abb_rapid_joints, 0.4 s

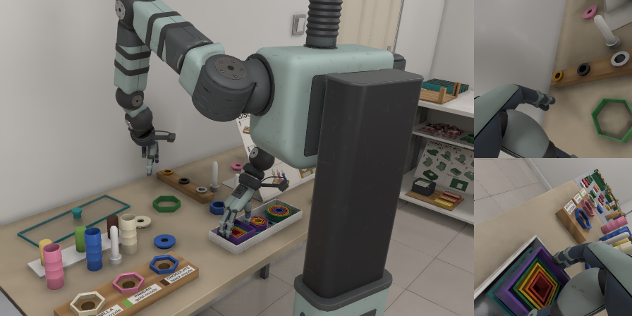R joints 89 1 34 112 -2 14 -105, 245 51 38, 1 0 -100, -27 96 0, 70, tips 13 0 105, 20 83 106, 5 82 105, -9 36 47. L joints 121 14 -3 110 -22 16 -46, 500 196 146, -1 -1 -100, -86 51 0, 81, tips 12 9 104, 20 -87 105, 5 -88 105, -8 -34 55. Torso joints 805. Base. Camera -666 639 681, 78 -49 -38, -51 -86 5
T_ROB_R: MoveAbsJ [88.8,0.8,34.1,112.0,-1.5,13.6,-105.2], vmax, fine, tool0;
T_ROB_R: g_MoveTo 69.6;
T_ROB_R: Set_thumb [12.7,0.3,105.0];
T_ROB_R: Set_index [19.8,82.7,105.7];
T_ROB_R: Set_middle [5.3,82.3,105.4];
T_ROB_R: Set_ring [-8.8,35.7,47.0];
T_ROB_L: MoveAbsJ [121.0,13.8,-3.0,109.5,-21.9,15.6,-45.8], vmax, fine, tool0;
T_ROB_L: g_MoveTo 80.6;
T_ROB_L: Set_thumb [12.4,9.3,103.6];
T_ROB_L: Set_index [19.8,-86.6,105.2];
T_ROB_L: Set_middle [5.1,-88.3,105.4];
T_ROB_L: Set_ring [-8.3,-33.9,55.2];
Set_torso [804.9];
Set_base [0.0,0.0,0.0];

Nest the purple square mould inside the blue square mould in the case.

T_ROB_R: MoveAbsJ [87.5,0.4,33.7,110.7,-1.9,13.5,-105.7], vmax, fine, tool0;
T_ROB_R: g_MoveTo 54.7;
T_ROB_R: Set_thumb [13.2,13.2,105.8];
T_ROB_R: Set_index [19.7,77.9,106.5];
T_ROB_R: Set_middle [5.2,75.8,106.0];
T_ROB_R: Set_ring [-8.8,35.3,47.3];
T_ROB_L: Set_thumb [12.5,9.5,103.8];
T_ROB_L: Set_index [19.9,-88.2,105.5];
T_ROB_L: Set_middle [5.1,-88.5,105.4];
T_ROB_L: Set_ring [-8.3,-33.7,55.4];
Set_base [0.0,0.1,0.0];
